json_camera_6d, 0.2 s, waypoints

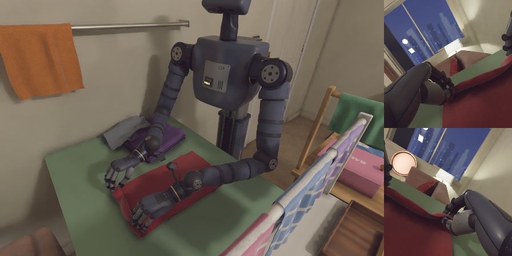R -288 229 755, -35 94 -2, -61 -24 -76, 4, tips 16 41 123, 21 60 125, 4 59 125, -12 55 122, -28 57 109. L -178 300 647, -57 79 21, 60 23 77, 0, tips 19 -45 123, 22 -59 127, 4 -51 125, -13 -48 121, -28 -50 110. Base. Camera 1441, 3 -85 -53
{"right": {"position": [-0.288, 0.229, 0.755], "rotation": [0.715, 0.256, -0.651, -0.606, -0.238, -0.759], "gripper": 0.004, "thumb": [0.016, 0.041, 0.123], "index": [0.021, 0.060, 0.125], "middle": [0.004, 0.059, 0.125], "ring": [-0.012, 0.055, 0.122], "little": [-0.028, 0.057, 0.109]}, "left": {"position": [-0.178, 0.300, 0.647], "rotation": [-0.556, -0.566, 0.608, 0.601, 0.232, 0.765], "gripper": 0.000, "thumb": [0.019, -0.045, 0.123], "index": [0.022, -0.059, 0.127], "middle": [0.004, -0.051, 0.125], "ring": [-0.013, -0.048, 0.121], "little": [-0.028, -0.050, 0.110]}, "base": [0.000, 0.000, 0.000]}

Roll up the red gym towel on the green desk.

{"right": {"position": [-0.279, 0.232, 0.767], "rotation": [0.726, 0.263, -0.635, -0.551, -0.331, -0.766], "gripper": 0.000, "thumb": [0.015, 0.044, 0.121], "index": [0.021, 0.057, 0.124], "middle": [0.004, 0.058, 0.124], "ring": [-0.013, 0.056, 0.122], "little": [-0.028, 0.058, 0.109]}, "left": {"position": [-0.167, 0.302, 0.661], "rotation": [-0.544, -0.557, 0.628, 0.548, 0.331, 0.768], "gripper": 0.000, "thumb": [0.017, -0.058, 0.117], "index": [0.020, -0.044, 0.122], "middle": [0.004, -0.048, 0.123], "ring": [-0.013, -0.047, 0.121], "little": [-0.028, -0.050, 0.109]}, "base": [0.000, 0.000, 0.000]}
